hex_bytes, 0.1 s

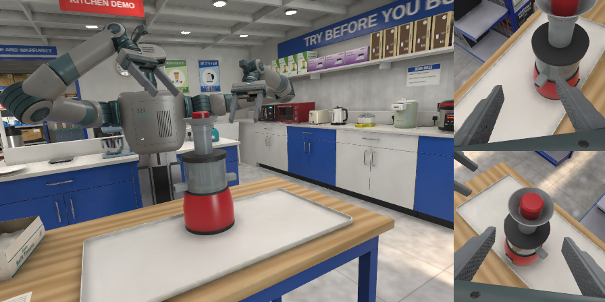R -194 -46 838, 61 74 -28, -42 0 -91, 99. L 54 61 913, -24 71 -66, -94 0 34, 78. Camera 390, -1 19 98, 100 7 0

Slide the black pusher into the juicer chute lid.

done
